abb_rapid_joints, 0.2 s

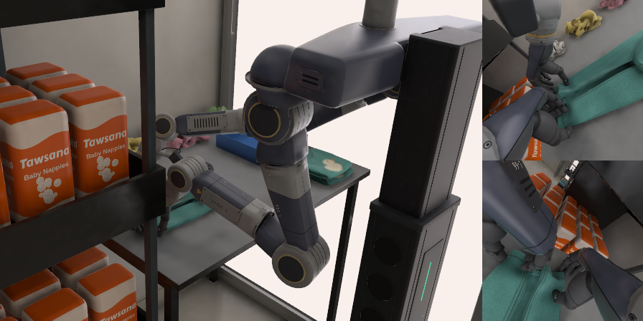R joints -35 61 -24 22 49 -53 -50, 508 257 817, 1 2 -100, 14 99 2, 39, tips 14 20 124, 21 74 126, 4 74 125, -12 74 122, -28 76 110. L joints 13 -12 -1 116 2 -65 -4, 406 255 817, 5 1 -100, -99 -14 -5, 27, tips 15 -26 124, 21 -67 125, 4 -67 125, -12 -68 122, -28 -70 109. Torso joints 592. Base. Camera -515 927 1560, 62 -65 -44, -70 -71 6
T_ROB_R: MoveAbsJ [-34.7,60.7,-24.0,22.2,49.4,-53.2,-50.3], vmax, fine, tool0;
T_ROB_R: g_MoveTo 39.1;
T_ROB_R: Set_thumb [14.4,19.5,124.3];
T_ROB_R: Set_index [21.2,73.7,125.7];
T_ROB_R: Set_middle [3.5,73.7,125.3];
T_ROB_R: Set_ring [-12.5,74.1,121.5];
T_ROB_R: Set_little [-27.8,75.9,109.6];
T_ROB_L: MoveAbsJ [13.3,-11.6,-1.4,116.4,2.4,-65.0,-4.0], vmax, fine, tool0;
T_ROB_L: g_MoveTo 26.6;
T_ROB_L: Set_thumb [14.8,-25.8,124.5];
T_ROB_L: Set_index [21.2,-67.3,125.1];
T_ROB_L: Set_middle [4.2,-67.4,125.0];
T_ROB_L: Set_ring [-12.3,-68.2,121.7];
T_ROB_L: Set_little [-27.5,-70.5,109.1];
Set_torso [592.4];
Set_base [0.0,0.0,0.0];

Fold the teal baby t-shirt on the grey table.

T_ROB_R: MoveAbsJ [-34.6,60.4,-23.9,22.1,49.5,-53.0,-50.7], vmax, fine, tool0;
T_ROB_R: g_MoveTo 21.3;
T_ROB_R: Set_thumb [15.9,35.1,121.3];
T_ROB_R: Set_index [20.7,64.5,123.7];
T_ROB_R: Set_middle [4.5,69.7,124.3];
T_ROB_R: Set_ring [-12.5,67.2,121.5];
T_ROB_R: Set_little [-27.8,70.0,109.6];
T_ROB_L: MoveAbsJ [13.3,-11.5,-1.4,115.9,2.3,-65.3,-4.1], vmax, fine, tool0;
T_ROB_L: g_MoveTo 10.3;
T_ROB_L: Set_thumb [16.3,-41.5,120.4];
T_ROB_L: Set_index [20.7,-60.3,123.6];
T_ROB_L: Set_middle [4.2,-64.4,124.0];
T_ROB_L: Set_ring [-12.3,-62.4,121.7];
T_ROB_L: Set_little [-27.5,-64.6,109.1];
Set_base [-0.1,0.0,0.0];
